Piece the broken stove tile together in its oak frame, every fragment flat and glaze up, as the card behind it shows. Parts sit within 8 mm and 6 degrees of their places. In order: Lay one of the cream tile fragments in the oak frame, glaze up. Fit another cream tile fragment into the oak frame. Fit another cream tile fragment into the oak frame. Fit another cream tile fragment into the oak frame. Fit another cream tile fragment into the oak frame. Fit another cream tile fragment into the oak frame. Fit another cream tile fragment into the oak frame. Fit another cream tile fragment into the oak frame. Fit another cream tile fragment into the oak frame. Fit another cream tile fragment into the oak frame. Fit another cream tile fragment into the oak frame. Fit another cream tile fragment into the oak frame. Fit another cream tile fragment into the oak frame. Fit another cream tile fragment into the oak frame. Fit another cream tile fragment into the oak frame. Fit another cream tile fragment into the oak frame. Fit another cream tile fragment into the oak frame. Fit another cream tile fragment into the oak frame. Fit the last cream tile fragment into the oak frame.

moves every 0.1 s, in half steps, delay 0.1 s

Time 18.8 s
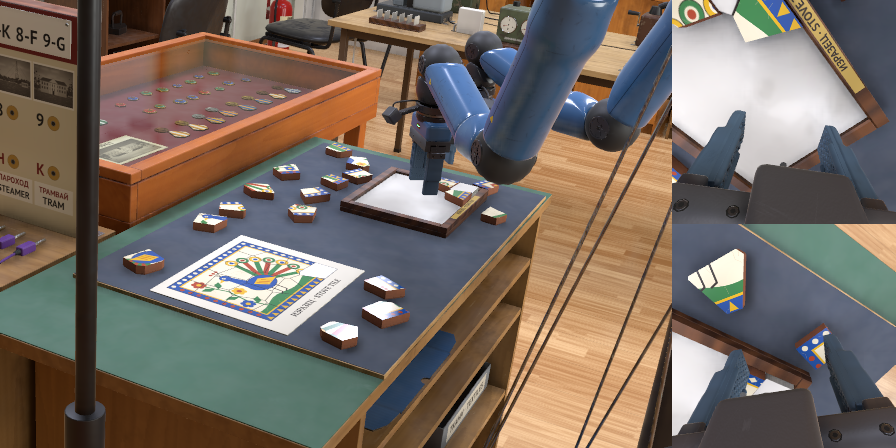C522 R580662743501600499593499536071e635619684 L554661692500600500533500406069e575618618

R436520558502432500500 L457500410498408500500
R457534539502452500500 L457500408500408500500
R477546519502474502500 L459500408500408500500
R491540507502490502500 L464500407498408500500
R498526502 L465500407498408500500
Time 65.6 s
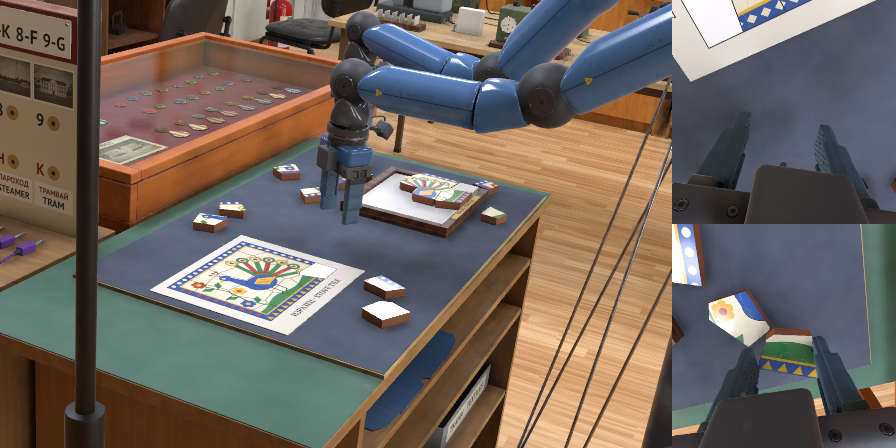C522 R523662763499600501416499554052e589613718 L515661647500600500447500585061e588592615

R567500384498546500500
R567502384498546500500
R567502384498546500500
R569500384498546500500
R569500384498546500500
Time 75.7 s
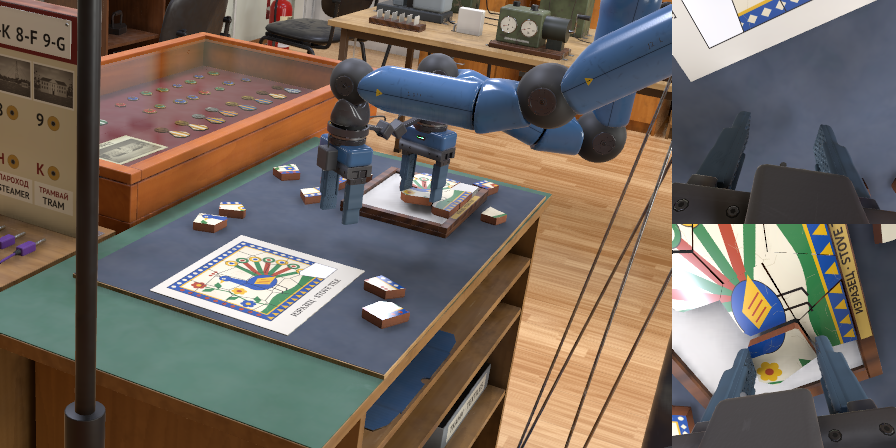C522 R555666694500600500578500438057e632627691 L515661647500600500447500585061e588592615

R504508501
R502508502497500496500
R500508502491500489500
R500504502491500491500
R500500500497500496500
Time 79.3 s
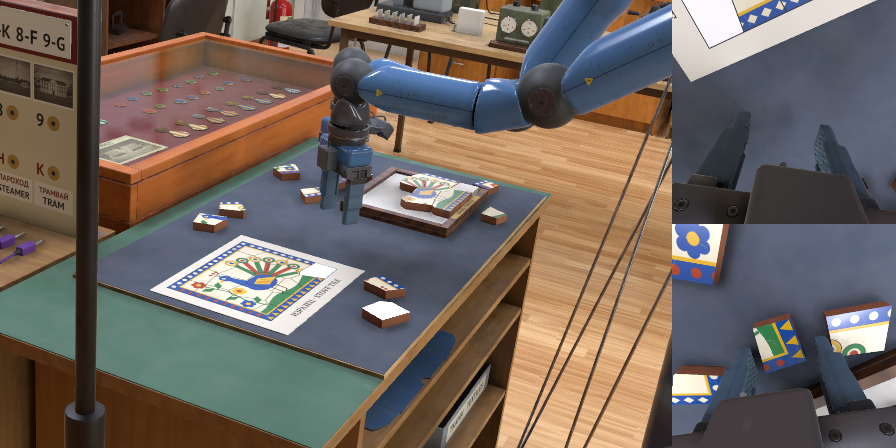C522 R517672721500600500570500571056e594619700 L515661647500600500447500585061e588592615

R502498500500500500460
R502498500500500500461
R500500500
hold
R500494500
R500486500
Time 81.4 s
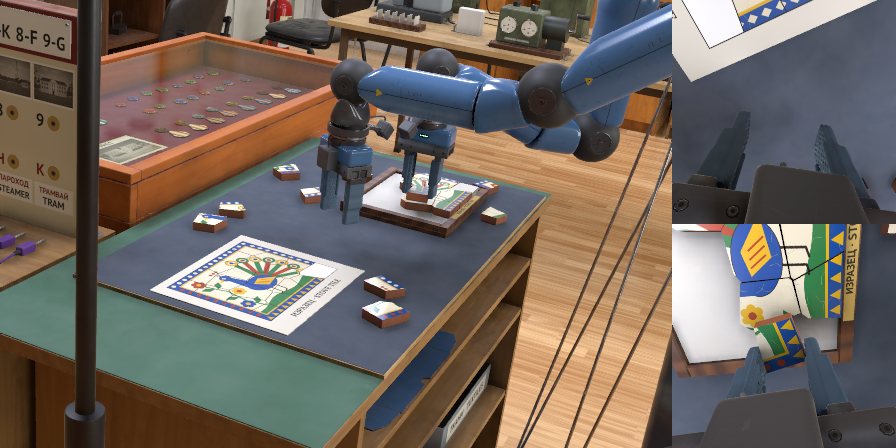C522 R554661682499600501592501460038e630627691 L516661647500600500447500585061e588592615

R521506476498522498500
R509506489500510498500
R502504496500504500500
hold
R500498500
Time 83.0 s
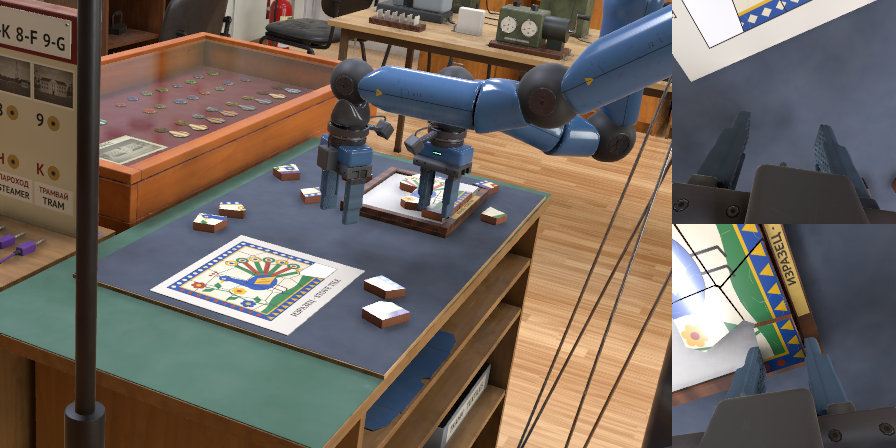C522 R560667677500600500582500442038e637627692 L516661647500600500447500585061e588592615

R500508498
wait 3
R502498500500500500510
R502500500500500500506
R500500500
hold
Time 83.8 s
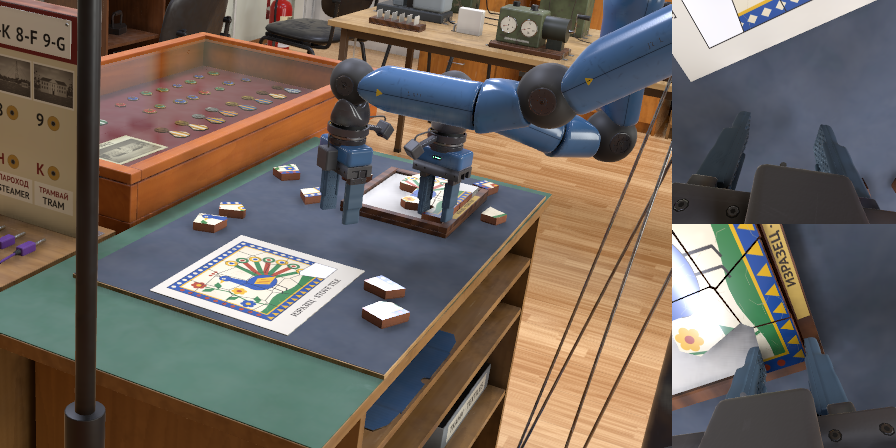C522 R560669677500600500582500442038e637627692 L515661647500600500447500585061e588592615

hold
hold
hold
hold
hold
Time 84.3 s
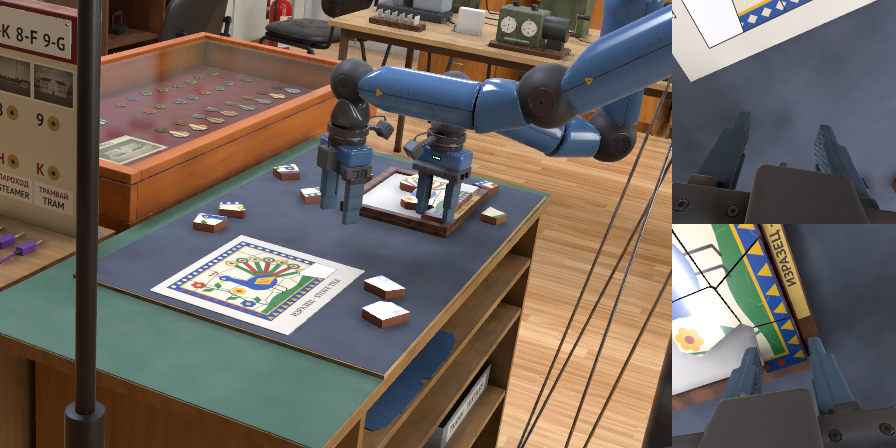C522 R560669677500600500582500442044e637627692 L516661647500600500447500585061e588592615

hold
R500496500
R500488500
R498478502500498500500
R491468507500496500500
R473468521500488500522
R446478542500474500500
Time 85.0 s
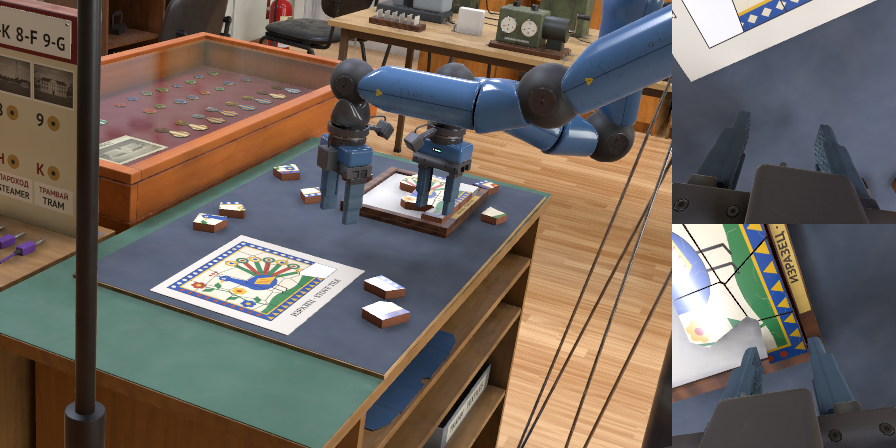C522 R559664677500600500583500444044e635627692 L516661647500600500447500585061e588592615

R422492559500462500500
R402498572500454500500
R393498579502448500500
R391498583502446500500
R391500583502446500500
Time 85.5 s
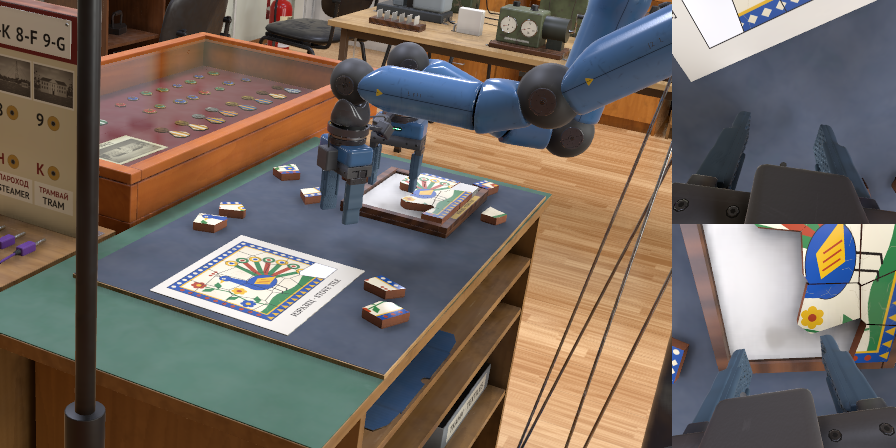C522 R537661694500600500597500477066e614625691 L515661647500600500447500585061e588592614

R391498583502448500500
R391498583500448502500
R391500581500446502500
R395504577502450502500
R409514569502456502500
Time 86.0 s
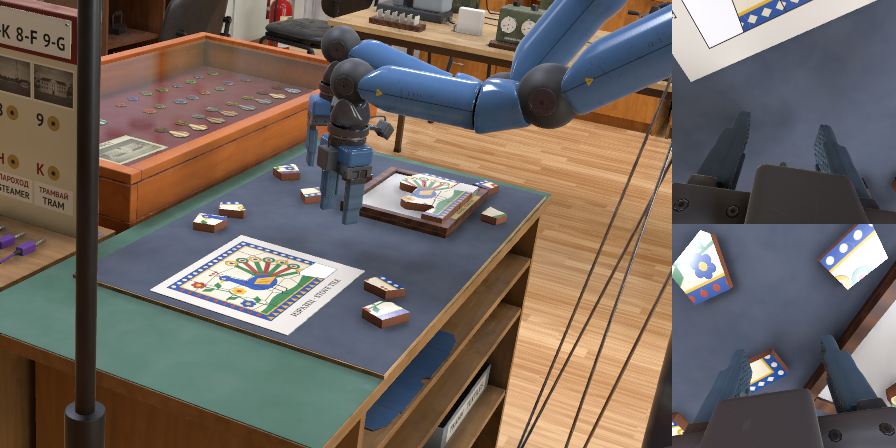C522 R507662716501600499596500527066e585614700 L515661647500600500447500585061e588592615

R431528552500466502500
R458542529500478502500
R480544512502490502500
R494532503
R498518500
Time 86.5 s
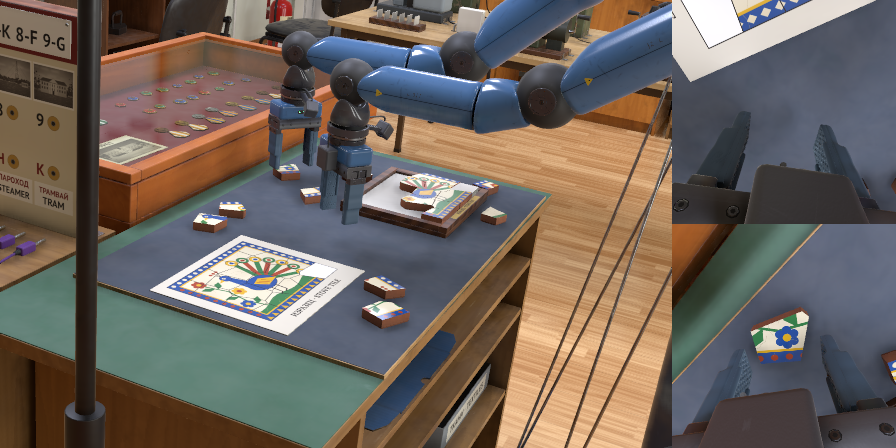C522 R492670729500600500586500552066e568600708 L515661647500600500447500585061e588592615

hold
R502502498
hold
hold
R500500500500500500460
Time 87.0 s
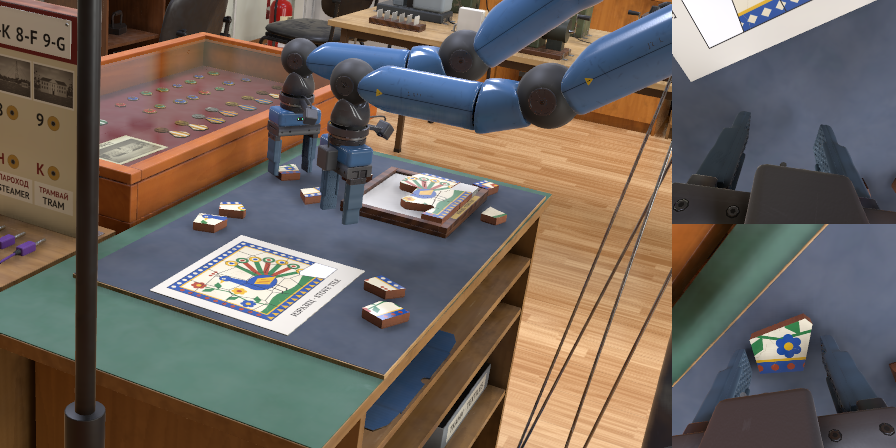C522 R491672729500600500586500552066e568600708 L515661647500600500447500585061e588592615

R500500500500500500460
R500498500500500500460
hold
R500500498500500500460
R500500498500500500460
R500500500500500500490
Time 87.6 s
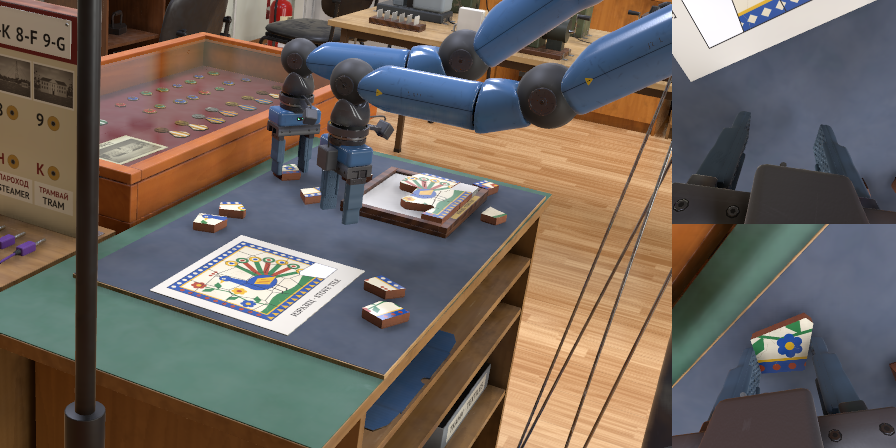C522 R491672729500600500586500552049e568600708 L516661647500600500447500585061e588592615

R500500500500500500490
R500496500500500500490
R502488500
R504476499
R511460491500504500500
R529454477500512500500
R558462455500524498500
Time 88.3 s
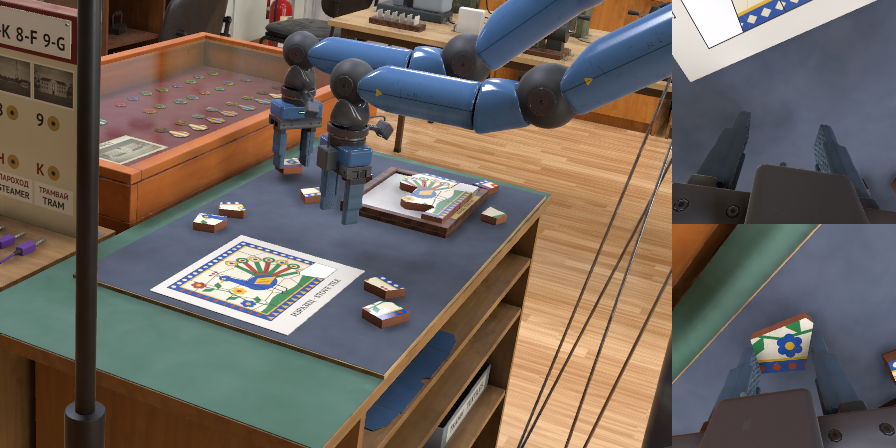C522 R492667728499600500586500551049e570602707 L515661647500600500447500585061e588592615

R583474434500534498500
R603488418500542500500
R614498412498548500500
R616500410498550498500
R616500410498548498500
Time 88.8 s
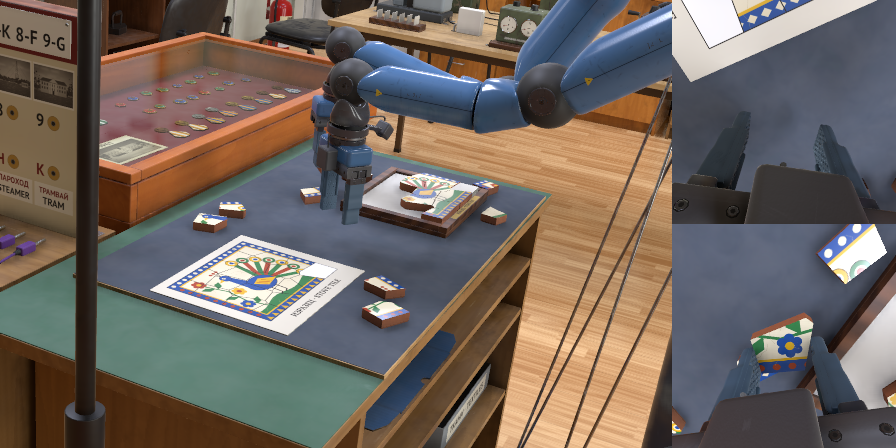C522 R515661710499600500598501520049e593619697 L515661647500600500447500585061e588592615

R616502410500548498500
R612504413500546498500
R598504424498542500500
R574506441498532500500
R545506463500518500500
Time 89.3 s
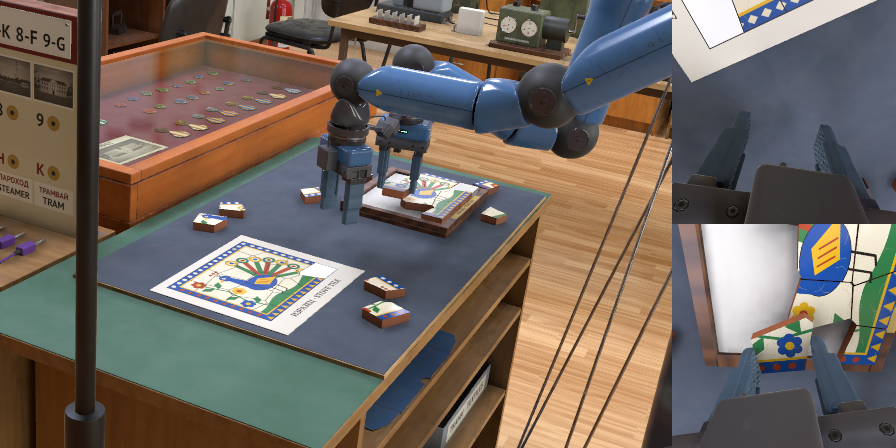C522 R545662687500600500597500477049e621626690 L515661647500600501447500585061e588592614

R520506482
R507504495500502500500
hold
R500498500
hold
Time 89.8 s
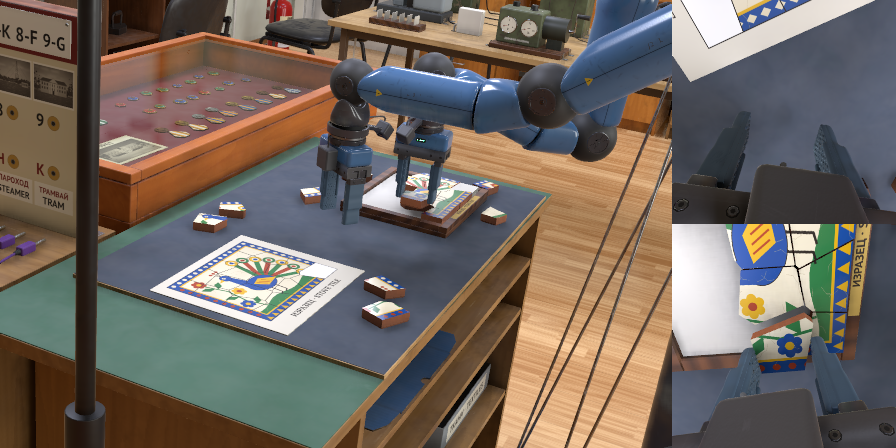C522 R551663682500600500595500468049e628627691 L515661647500600500447500585061e588592614

R500500500
R498506500500504500500
R498510500
R500510500
R502508500
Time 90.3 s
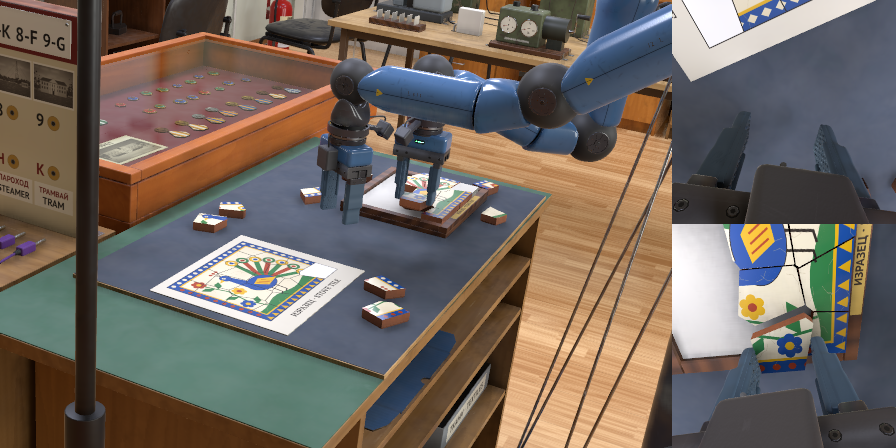C522 R551664682500600500594500467049e627627691 L516661647500600500447500585061e588592615

R504508501
R504508501
R506508503
R504508502499500496500
R502508500497500490500
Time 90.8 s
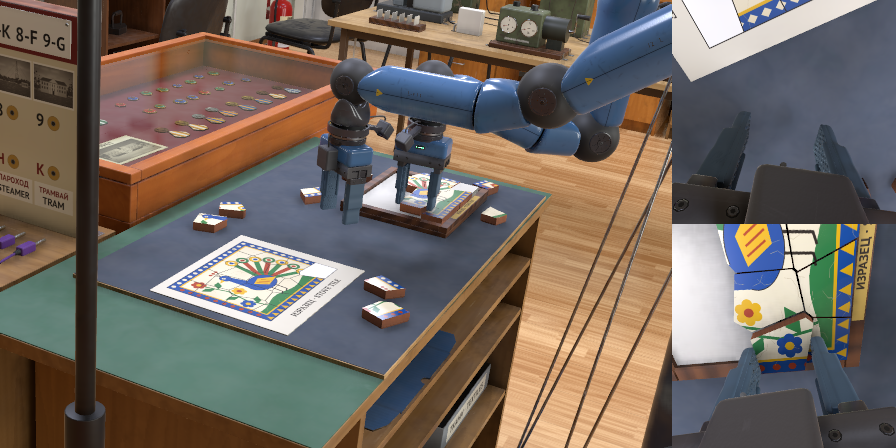C522 R552666682500600500594500467049e629627691 L516661647500600500447500585061e588592615

R498506500496500487500
R498504500497500492500
R500500500
hold
hold
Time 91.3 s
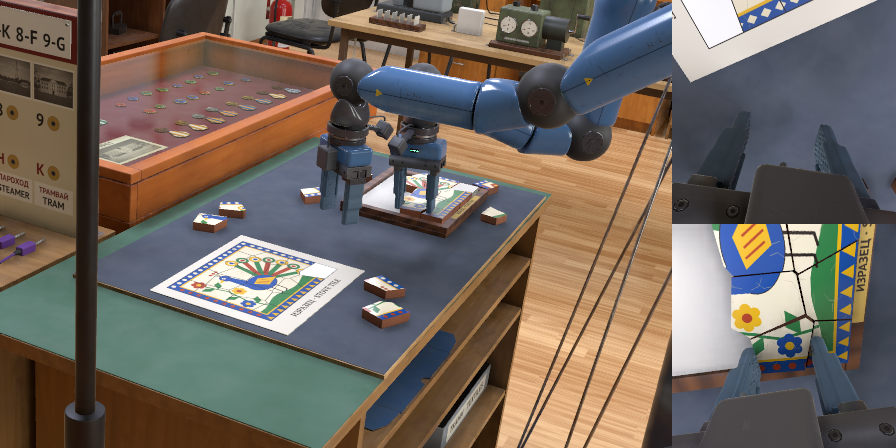C522 R551668682507600498594492467049e625627690 L515661647500600500447500585061e588592615

R500500500500500500510
R500500500500500500506
hold
hold
hold
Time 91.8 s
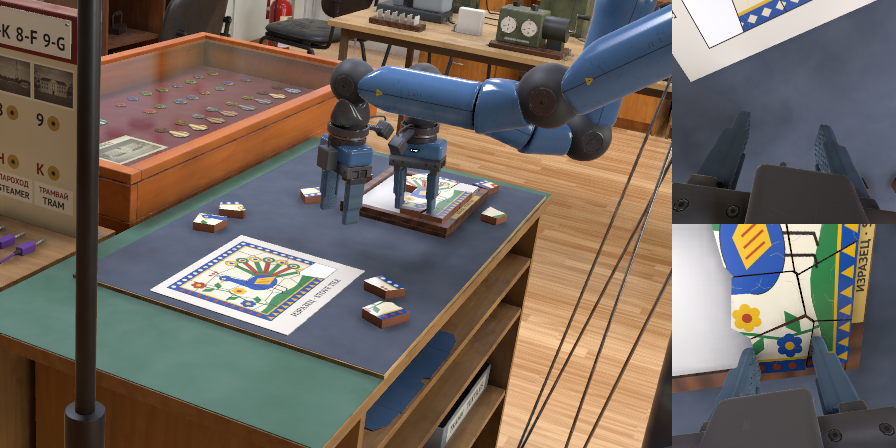C522 R551668682507600498594493467055e625627690 L515661647500600500447500585061e588592615

hold
R500494500500500502500
R498480500503500508500
R498468498506500513500
R506468485505494511500
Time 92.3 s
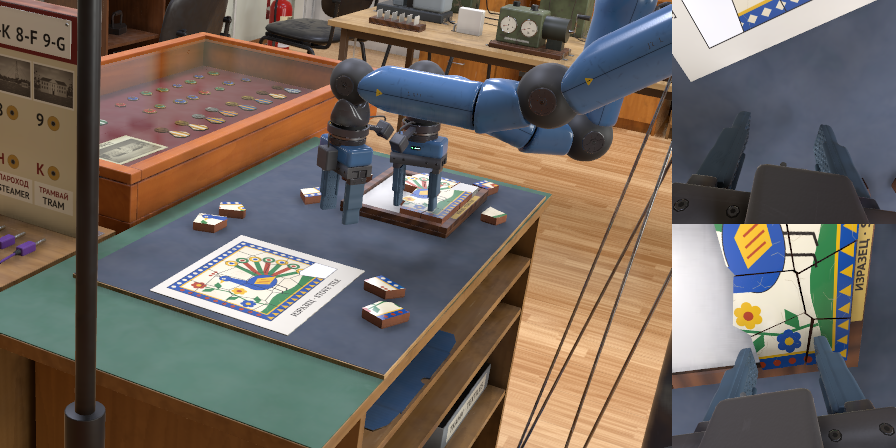C522 R551666682504600498594495467055e626627691 L515661647500600500447500585061e588592615

R512478471501488504500
R513490463500486500500
R512498467498488498500
R506500481498492500500
hold
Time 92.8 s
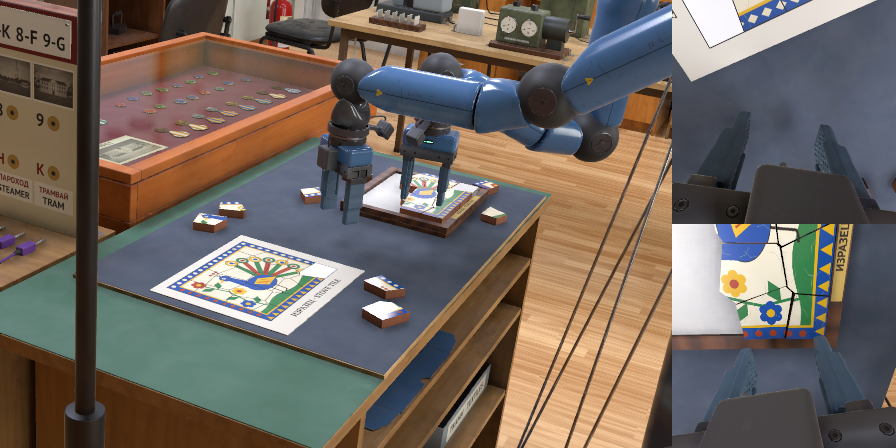C522 R554661675500600500597500475055e628627691 L516661647500600500447500585061e588592615

R502500500500500500500
R502500500
hold
B500500495
B501500486
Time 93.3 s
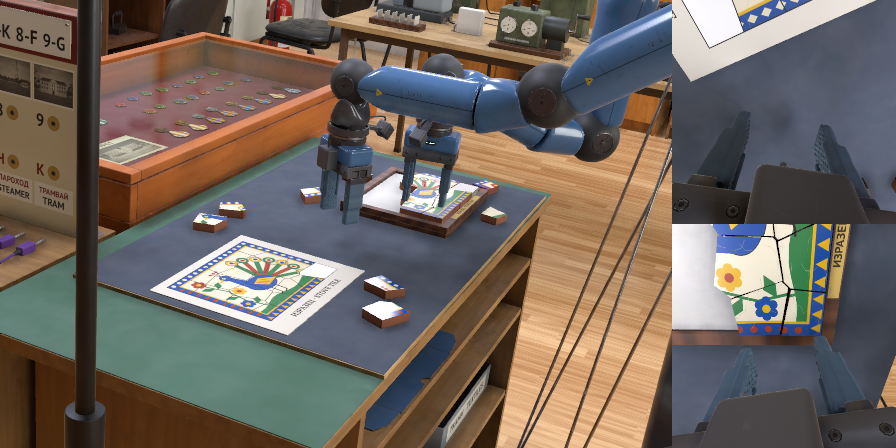C522 R554661675500600500597500476055e629627691 L516661647500600500447500585061e588592615

B501500475
B501499466
B501499457
B502499449
B502499442
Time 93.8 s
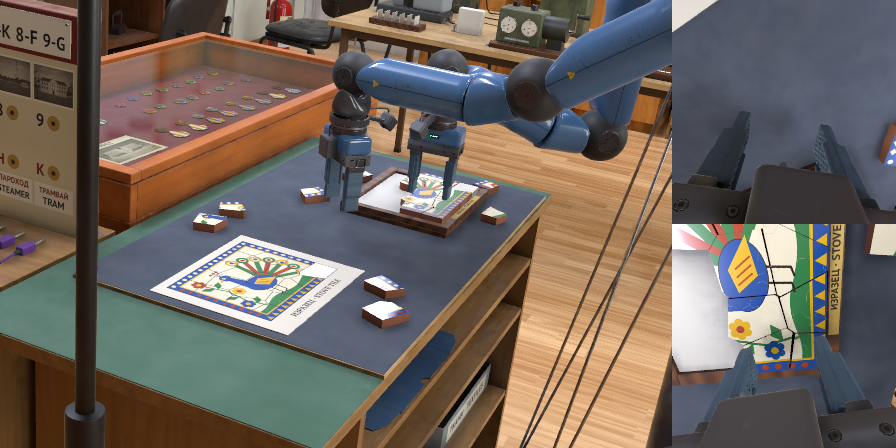C522 R558661688500600500594500465055e633627694 L516661665500600500458500591061e585592622

B502499436
B502499431
B503499426
B503499423
B503499422
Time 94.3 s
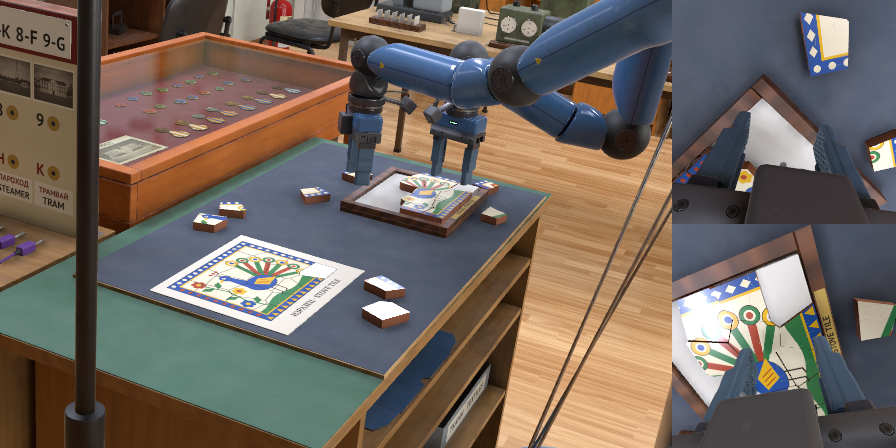C522 R572661713500600500581500442055e646627700 L526661702500600500483500599061e581592642

B503498421
B503498421
B502499422
B502499425
B502499429
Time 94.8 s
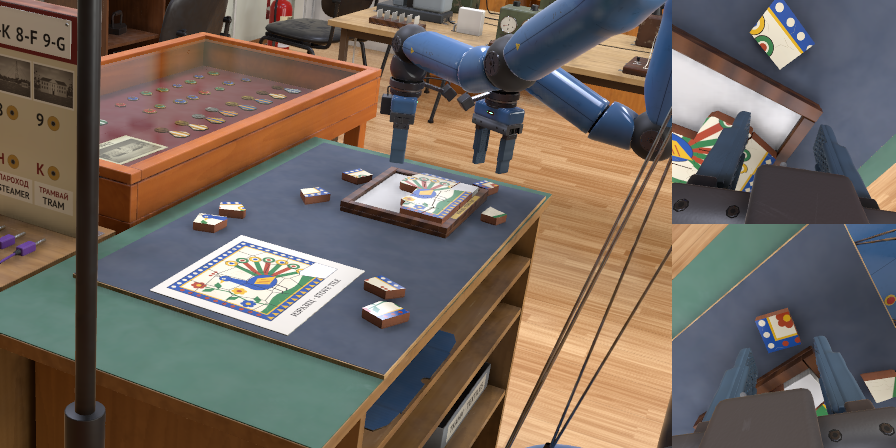C522 R595662737500600500560500420055e662627702 L548661740500600500513500599061e583592667

B503499434
B502499441
B502499448
B502499455
B502499464
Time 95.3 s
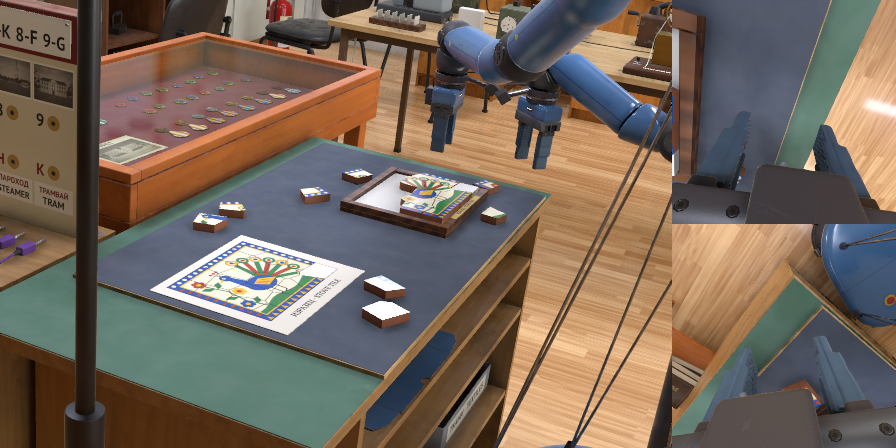C522 R618661750500600500540500408055e675627700 L572661764500600500535500594061e590592685

B501500473
B500500483
B500500492
hold
hold
